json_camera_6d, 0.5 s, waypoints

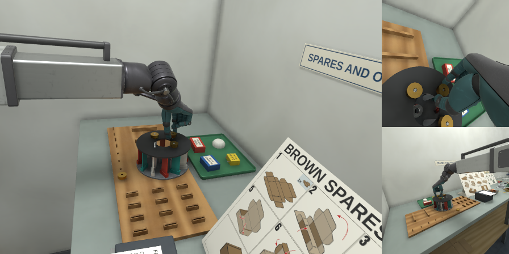R -60 19 811, -9 90 42, 40 -36 84, 8, tips 16 29 122, 15 68 123, 6 36 87, -9 32 78, -19 32 70. Base. Camera 1335, 9 -90 -43
{"arm": {"position": [-0.060, 0.019, 0.811], "rotation": [-0.911, -0.244, 0.333, 0.404, -0.356, 0.843], "gripper": 0.008, "thumb": [0.016, 0.029, 0.122], "index": [0.015, 0.068, 0.123], "middle": [0.006, 0.036, 0.087], "ring": [-0.009, 0.032, 0.078], "little": [-0.019, 0.032, 0.070]}, "base": [0.000, 0.000, 0.000]}

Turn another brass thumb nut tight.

{"arm": {"position": [-0.058, 0.018, 0.811], "rotation": [-0.872, -0.285, 0.398, 0.480, -0.341, 0.808], "gripper": 0.000, "thumb": [0.016, 0.044, 0.118], "index": [0.017, 0.056, 0.121], "middle": [0.006, 0.034, 0.081], "ring": [-0.009, 0.030, 0.073], "little": [-0.016, 0.031, 0.065]}, "base": [0.000, 0.000, 0.000]}
